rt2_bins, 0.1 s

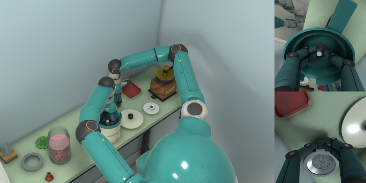R 504 -372 26, 0 -1 -100, -76 65 0, 16, tips 0 -17 145, 12 15 146, -12 16 146. L 438 -183 95, -1 -3 -100, 100 -2 -1, 17, tips 0 17 145, 12 -17 146, -12 -17 146. Base. Camera -164 911 1477, 28 -67 -69, -89 -45 7

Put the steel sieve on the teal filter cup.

0 128 128 128 128 128 128 253 128 128 128 128 128 128 128 128 128 128 128 128 128 128 128 247 128 124 126 128 131 126 128 131 127 128 128 128
